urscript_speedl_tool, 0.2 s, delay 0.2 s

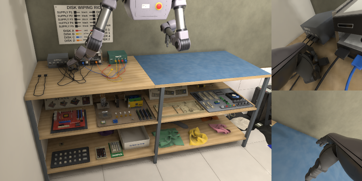R 306 548 1939, 0 100 0, 8 0 100, 96, tips 15 -12 123, 26 105 124, 5 106 125, -16 106 122, -40 102 103. L -509 739 1708, 3 98 17, 100 -2 -9, 5, tips 15 -32 108, 22 -60 109, 5 -43 74, -11 -40 66, -27 -38 60. Base. Camera 736, 2 47 88, 100 -3 0

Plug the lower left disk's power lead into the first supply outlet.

speedl(in_tool([0.000, 0.000, 0.000, 0.00, 0.00, 0.00]), a=5) # right
rq_move(0) # right
set_thumb([0.000, 0.000, 0.000]) # right
set_index([0.000, 0.000, 0.000]) # right
set_middle([0.000, 0.000, 0.000]) # right
set_ring([0.000, 0.000, 0.000]) # right
set_little([0.000, 0.000, 0.000]) # right
speedl(in_tool([0.000, 0.000, 0.000, 0.00, 0.00, 0.00]), a=5) # left
rq_move(254) # left
set_thumb([0.000, -0.005, 0.000]) # left
set_index([-0.001, 0.011, 0.000]) # left
set_middle([0.000, 0.000, 0.000]) # left
set_ring([0.000, 0.000, 0.000]) # left
set_little([0.000, 0.000, 0.000]) # left
set_base([0.000, 0.000, 0.00])
